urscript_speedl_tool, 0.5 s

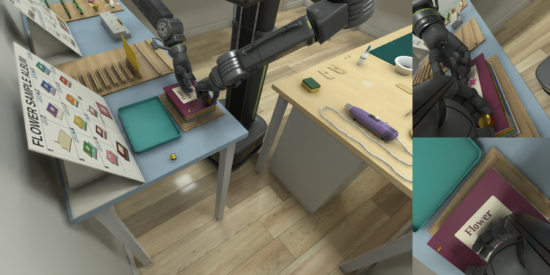R -55 483 629, 49 22 -85, -11 98 19, 18, tips 13 24 105, 20 55 105, 5 54 105, -8 34 56, -18 33 50. L 15 508 586, 2 100 -1, 69 -2 -72, 10, tips 12 -28 104, 20 -51 105, 5 -49 105, -8 -33 52, -17 -33 47. Base. Camera 1368, 1 77 64, 100 -1 0

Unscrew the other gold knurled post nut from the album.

speedl(in_tool([0.000, 0.000, 0.000, 0.00, 0.00, 0.00]), a=5) # right
rq_move(184) # right
set_thumb([0.000, 0.000, 0.000]) # right
set_index([0.000, 0.000, 0.000]) # right
set_middle([0.000, 0.000, 0.000]) # right
set_ring([0.000, 0.000, 0.000]) # right
set_little([0.000, 0.000, 0.000]) # right
speedl(in_tool([0.004, -0.001, 0.001, -0.01, 0.01, -1.43]), a=5) # left
rq_move(255) # left
set_thumb([0.000, 0.000, 0.000]) # left
set_index([0.000, 0.003, -0.001]) # left
set_middle([0.000, 0.000, 0.000]) # left
set_ring([0.000, 0.000, -0.003]) # left
set_little([-0.001, 0.000, -0.004]) # left
set_base([0.000, 0.000, 0.000])
